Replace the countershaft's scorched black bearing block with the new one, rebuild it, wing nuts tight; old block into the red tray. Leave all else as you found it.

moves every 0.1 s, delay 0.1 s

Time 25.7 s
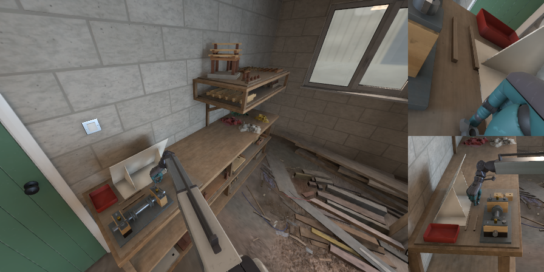C532 R409716433500600500405500468001t515530622i516560622m507533574r492530567l482531560e444661424

Rt501504499i501497499
Rt500501500i500499500m500500499l501500500
R500499500t500499500i500499500m500500499l500500499
Ri499500500
R500498500t500499500
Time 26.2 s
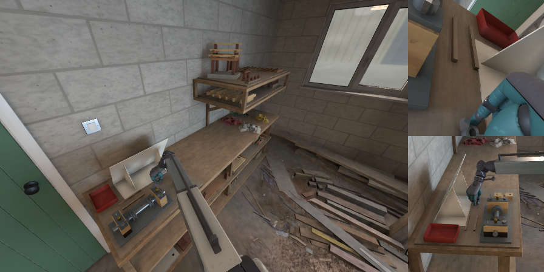C532 R409716433500600500405500468002t515530622i516562622m507533575r492530568l482531560e444660424

R500489501t500499500i500501500
R500480500t500497500i499503501
R499474496t500494500i499508501m500501504r500500502l500500502
R498472490t500491500i499511501m500500506r500500505l501500506
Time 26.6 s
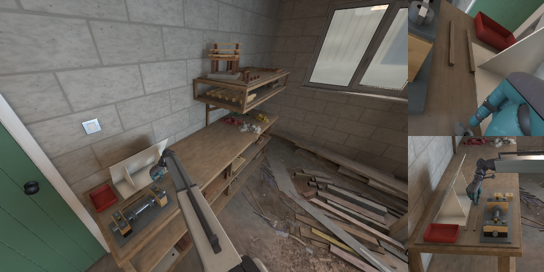C532 R409712433500600500405500468004t515528622i516562622m507533575r492530567l482531559e444657424

R496471478t500490500i499512500m500500506r500501507l500500505
R494473467500499500500t500491500i500510500m499501505r500501507
R493472459t500495500l500500505
R492472457500499500500t500499500m500501503r500501503l500501506
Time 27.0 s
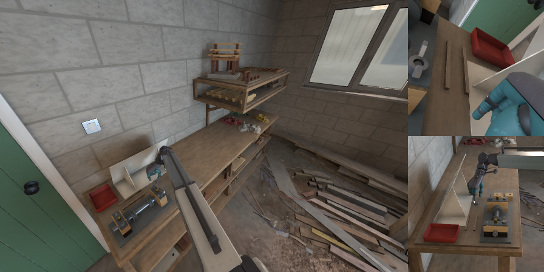C532 R407700425500600500405500468022t515517622i515575623m507533581r492531574l482531564e443646415

R492472456m500501503
R492474455499499500500m500501503
R492479454499498500500m500501502
R491484452m500502501
